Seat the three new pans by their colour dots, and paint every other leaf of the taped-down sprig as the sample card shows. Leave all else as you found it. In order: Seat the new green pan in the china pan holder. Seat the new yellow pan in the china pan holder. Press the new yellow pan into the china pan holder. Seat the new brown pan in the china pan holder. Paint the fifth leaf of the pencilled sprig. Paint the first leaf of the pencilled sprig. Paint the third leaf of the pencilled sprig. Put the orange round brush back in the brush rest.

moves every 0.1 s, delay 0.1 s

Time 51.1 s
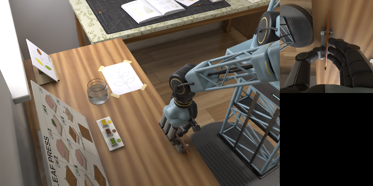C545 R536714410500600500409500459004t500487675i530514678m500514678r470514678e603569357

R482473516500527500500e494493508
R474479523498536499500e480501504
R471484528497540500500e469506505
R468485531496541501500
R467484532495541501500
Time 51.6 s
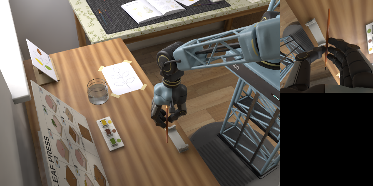C545 R525702421499600497401500513004t500487675i530514678m500514678r470514678e597565361

R465484533493540503500
R463483535492540505500
R462482538491539508500
R461481539491538512500e469492523
R460481540491535515500e474492522
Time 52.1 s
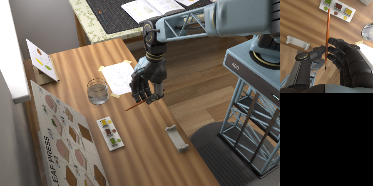C545 R505693439485598487435500576004t500487675i530514678m500514678r470514678e577563370

R459480540491532519500e478493520
R459481539492528522500e482496516
R460482535494524524500e484503509
R462484527496519524500e486512499
R463486520498515524500e486522491
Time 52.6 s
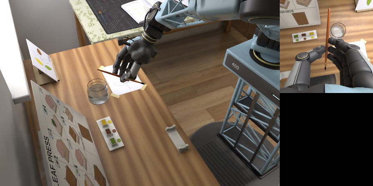C545 R482683459446583490482501598004t500487675i530514678m500514678r470514678e564561380

R463487516499513524500e485532486
R462488512500510525500e484540481
R462489508501507526500e482548480
R462490505501505526500
R464493504502503525500e478540494
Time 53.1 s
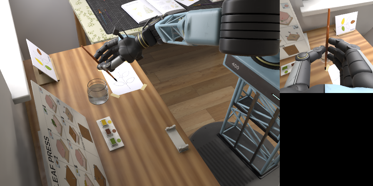C545 R462676466415553500501501600004t500487675i530514678m500514678r470514678e556576374

R468495504502502523500e476526505
R481498503501501515500e483514507
Re493506503
R501501498501500502500
hold
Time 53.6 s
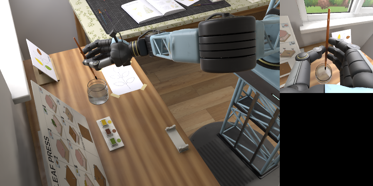C545 R451673467405530503504501600004t500487675i530514678m500514678r470514678e547588374

hold
hold
R503516498
R505533495e490528495
R503546495e486541494
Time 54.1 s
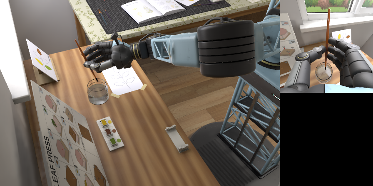C545 R452678467404529504504500600004t500487675i530514678m500514678r470514678e546590374

R502545498e485542496
R501530506e486529501
R501511510
R501501503
R500499492
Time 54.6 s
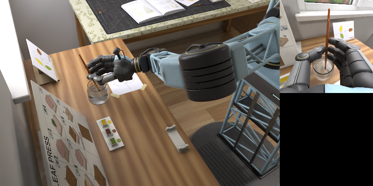C545 R452692468404529504504500600004t500487675i530514678m500514678r470514678e540606373

R499499486
R500499487
R500500497e503501497
R500498507e497502502
R500485508e500489504
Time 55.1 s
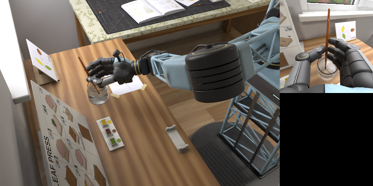C545 R452692464404529504504500600004t500487675i530514678m500514678r470514678e543604371

R501469504e508472504
R501457500e515461503
R500456498e519458503
R499464488500498498500t500509496m500493497r500493497e523461501
R499477476500495496500e525467497
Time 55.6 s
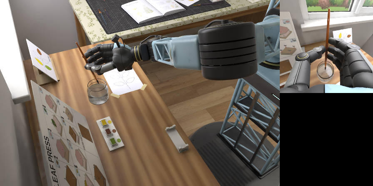C545 R452675465405530503503500600004t500487675i530514678m500514678r470514678e547590372

R500495460500494495500e529480488
R502509450500495495500e532491481
R503517444500495495500e532498479
R503519445500495495500e529501481
R503524451500495495500e523507482
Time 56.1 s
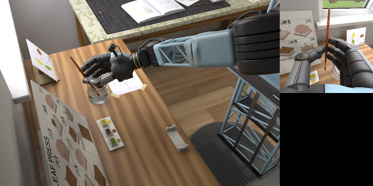C545 R453676441408538494494500600004t500486676i530514678m500513677r470513677e563581366

R503529457500495496500e515514484
R501531474e504521486
R500528489500499499500e495523492
R500518499e494516496
hold
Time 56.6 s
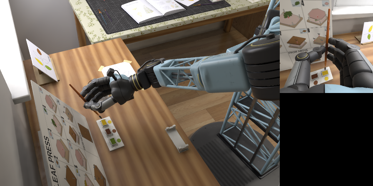C545 R454690426410542490489500599004t500486676i530513678m500513677r470513677e569589358

hold
hold
hold
R501511501
R501520502e491520497
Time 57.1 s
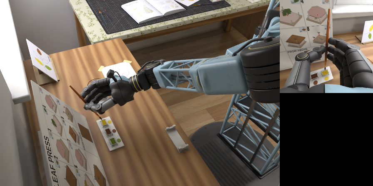C545 R454691426410542489489500599004t500486676i530513678m500513677r470513677e568591358

R499517505e490518498
R498506506
R500500502i500494497m500494498r500495498
R502500496
R504500492
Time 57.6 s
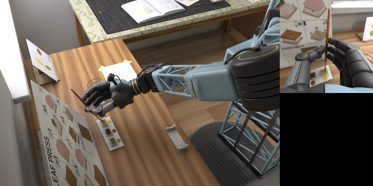C545 R454697427410542489488500599004t500486676i530513677m500513677r470513677e565596357

R504500493
R501500498
R498500504e497503501
R496500508e493504503
R496500508e493503503
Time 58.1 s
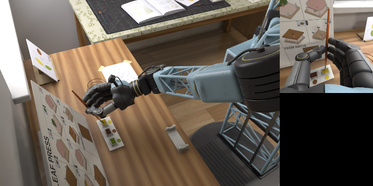C545 R455697426410542490489500599004t500486676i530513677m500513677r470513677e566596357

R499499502
R502500496
R504500492
R504500492
R501500498
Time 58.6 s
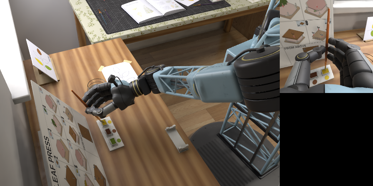C545 R455697426410542489488500599004t500486676i530513677m500513677r470513678e566596357

R499498505500501500500
R499488509500505500500e507490500
R504477513500510500500e517476500
R516480525500515500500e514466507
R526491541500518500500
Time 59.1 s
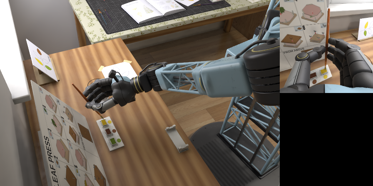C545 R456691430409542498498500600004t500486676i530513677m500513677r470513678e570591357

R530500550500519500500
R530502552501519500500e502507496
R525503554501520500500e497512497
R518503557500520500500e490513499
R511503559500520500500
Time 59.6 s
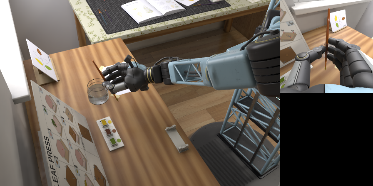C545 R470691457414542528532500595004t500486676i530513677m500513677r470513678e571587359

R504503560501520500500e472505515
R498503560501520500500e466500522
R495504558500519500500e466505521
R496506546500515500500e473513514
R497508532500510500500e481517507
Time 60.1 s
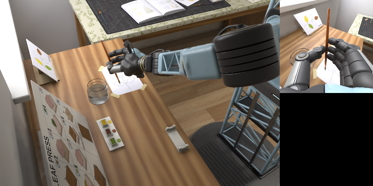C545 R471693488428542555561501579004t500486676i530513677m500513677r470513678e556589367

R498506517500506500500e490512502
Re497505500
hold
hold
hold
